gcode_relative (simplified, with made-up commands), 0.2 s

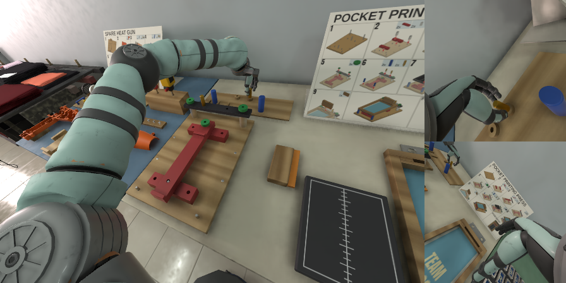R 540 -272 1084, 0 0 -100, 94 34 0, 81, tips 13 -10 103, 18 89 104, 3 90 105. L 739 311 900, -1 0 -100, -100 0 1, 24, tips 12 -21 105, 20 -57 105, 6 -58 105. Base. Head 36 35. Camera 202 52 1252, 49 49 -72, 57 -81 -16

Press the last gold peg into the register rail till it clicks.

T2 G91 G1 X-0.1 Y0.3 Z-0.4 A0.0 B0.0 C0.0 S24.7
